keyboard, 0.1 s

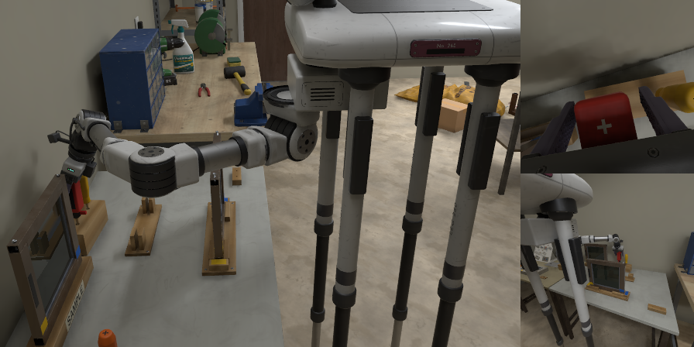R -536 677 1238, -43 90 2, 4 0 100, 75. Base. Camera 852, -1 45 89, 100 1 0

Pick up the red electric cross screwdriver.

> x40
